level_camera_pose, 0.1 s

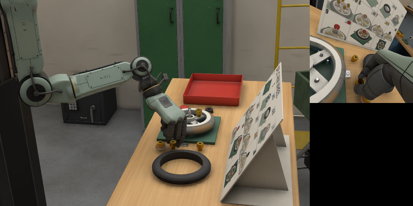R 26 775 1431, 0 100 0, 68 0 -73, 8, tips 20 37 149, 21 73 151, 9 54 76, -13 52 67. Camera 804, -2 41 91, 100 5 0
R506694608500600500568500427008t500500500i500500500m500500500r500500500

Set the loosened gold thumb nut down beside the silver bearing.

Rt499501500i500501500m500500499
